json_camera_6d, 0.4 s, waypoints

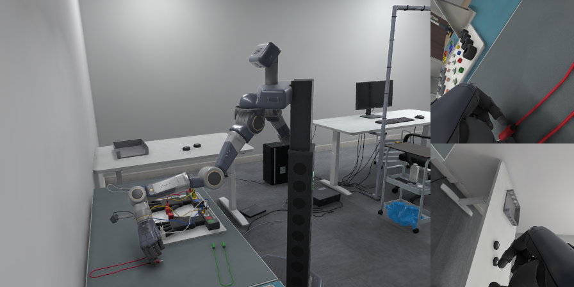R 169 -150 2061, 6 58 81, -100 3 6, 11, tips 15 28 124, 15 65 125, 6 44 74, -10 40 66, -21 39 60. L -220 418 1120, 29 92 27, -23 -21 95, 9, tips 14 -30 124, 15 -64 125, 6 -44 74, -10 -40 66, -21 -39 60. Base. Camera 1451, -4 -97 -25
{"right": {"position": [0.169, -0.150, 2.061], "rotation": [-0.012, 0.814, -0.581, -0.998, 0.026, 0.057], "gripper": 0.011, "thumb": [0.015, 0.028, 0.124], "index": [0.015, 0.065, 0.125], "middle": [0.006, 0.044, 0.074], "ring": [-0.010, 0.040, 0.066], "little": [-0.021, 0.039, 0.060]}, "left": {"position": [-0.220, 0.418, 1.120], "rotation": [-0.928, 0.342, -0.148, -0.229, -0.209, 0.951], "gripper": 0.009, "thumb": [0.014, -0.030, 0.124], "index": [0.015, -0.064, 0.125], "middle": [0.006, -0.044, 0.074], "ring": [-0.010, -0.040, 0.066], "little": [-0.021, -0.039, 0.060]}, "base": [0.000, 0.000, 0.000]}

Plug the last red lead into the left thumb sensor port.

{"right": {"position": [0.169, -0.150, 2.061], "rotation": [-0.017, 0.807, -0.591, -0.998, 0.025, 0.063], "gripper": 0.012, "thumb": [0.015, 0.028, 0.124], "index": [0.015, 0.065, 0.125], "middle": [0.006, 0.044, 0.074], "ring": [-0.010, 0.040, 0.065], "little": [-0.021, 0.038, 0.058]}, "left": {"position": [-0.219, 0.422, 1.121], "rotation": [-0.927, 0.343, -0.149, -0.231, -0.210, 0.950], "gripper": 0.008, "thumb": [0.015, -0.031, 0.125], "index": [0.016, -0.061, 0.125], "middle": [0.006, -0.044, 0.074], "ring": [-0.010, -0.040, 0.066], "little": [-0.021, -0.039, 0.059]}, "base": [0.000, 0.000, -0.001]}
